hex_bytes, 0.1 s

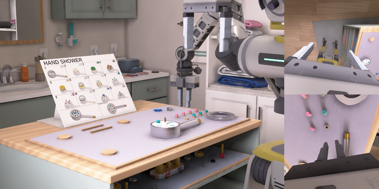R 172 357 1761, 0 100 0, 84 0 -55, 23. L 144 65 999, 0 100 0, -54 0 84, 110. Base. Camera 442, 0 18 98, 100 0 0

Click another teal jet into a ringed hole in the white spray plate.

9247FD821800800800C94800800800800800800000800800800
